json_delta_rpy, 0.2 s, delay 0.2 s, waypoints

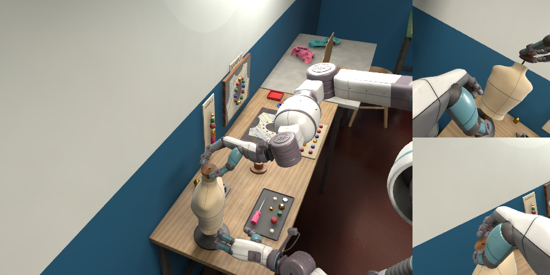R 641 247 1137, 45 68 -58, 87 -46 14, 40, tips 22 28 153, 33 83 154, 9 92 155. L 521 284 931, 73 -54 -42, -64 -75 -15, 71, tips 21 -12 153, 30 -104 155, 6 -104 154. Base. Camera 127 926 1919, 48 -63 -61, -81 -59 -4

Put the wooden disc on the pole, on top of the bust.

{"right": {"position": {"x": 2.6, "y": 1.2, "z": -0.7}, "grip": 0.20, "thumb": {"thumb_x": -0.6, "thumb_y": 7.4, "thumb_z": -1.2}, "index": {"index_x": 0.0, "index_y": 0.2, "index_z": 0.5}, "middle": {"middle_x": -0.2, "middle_y": -8.4, "middle_z": -2.0}}, "left": {"position": {"x": 0.1, "y": 0.0, "z": -0.1}, "rotation": {"roll": 0.2, "pitch": 0.4, "yaw": 0.0}, "thumb": {"thumb_x": -0.1, "thumb_y": -0.4, "thumb_z": 0.0}, "index": {"index_x": 0.0, "index_y": 0.2, "index_z": -0.5}, "middle": {"middle_x": 0.0, "middle_y": 0.2, "middle_z": 0.0}}, "base": {"forward": -0.3, "left": 0.0, "turn_left": 0.0}}
